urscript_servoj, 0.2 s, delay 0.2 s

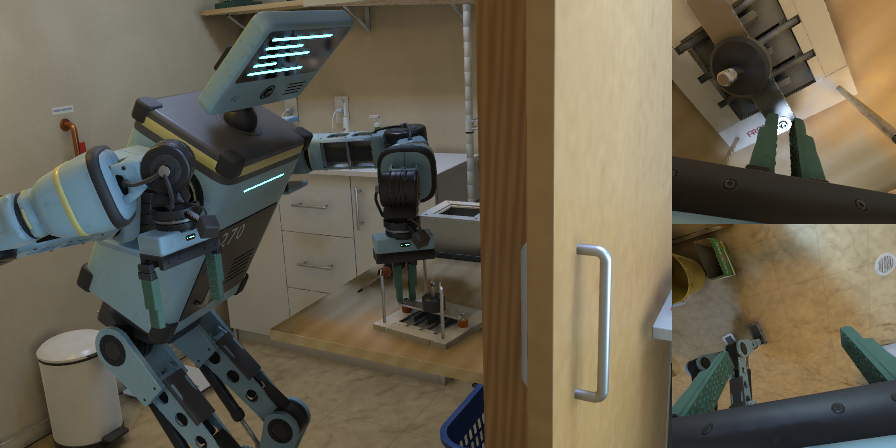R joints 108 104 -56 129 107 -104 39, 295 -467 172, 0 0 -100, -19 -98 0, 110. L joints 124 4 -96 85 -86 85 -161, 488 -48 48, 0 0 -100, -88 -48 0, 14. Torso joints 354. Base. Camera 913 -1279 542, -40 88 -26, 92 40 -7
servoj([1.8928, 1.8214, -0.9805, 2.2560, 1.8597, -1.8232, 0.6761]) # right
rq_move(0) # right
servoj([2.1699, 0.0771, -1.6733, 1.4841, -1.5021, 1.4816, -2.8161]) # left
rq_move(223) # left
set_torso([0.354])
set_base([0.000, 0.000, 0.0000])

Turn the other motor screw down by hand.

servoj([1.8997, 1.8187, -0.9677, 2.2523, 1.8682, -1.8359, 0.6781]) # right
servoj([2.2029, 0.0731, -1.6925, 1.4778, -1.4661, 1.4722, -2.0907]) # left
set_torso([0.349])
set_base([0.000, 0.000, 0.0002])
